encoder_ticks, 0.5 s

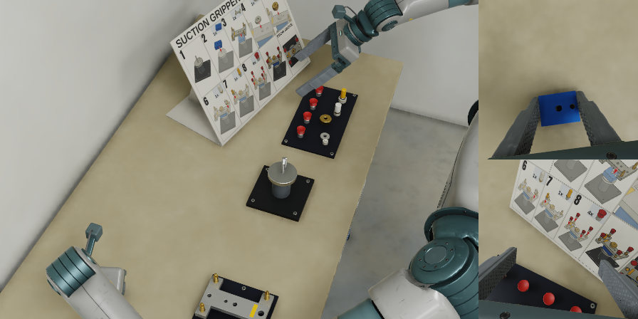R joints 82 81 -86 133 -116 51 35, 563 -342 984, 61 29 -74, 42 -91 -1, 128. L joints 49 44 -29 82 -106 95 -46, 694 365 883, 17 -38 -91, -91 -41 0, 55. Torso joints 684. Base. Camera 135 859 2062, 30 -60 -75, -89 -46 1
2984,2974,1071,3559,726,2628,2451,128,2607,2543,1722,2978,841,3131,1524,55,684,0,0,2048

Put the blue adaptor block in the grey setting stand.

2985,2975,1072,3560,728,2629,2450,128,2603,2590,1761,3147,873,3185,1721,45,683,0,0,2048
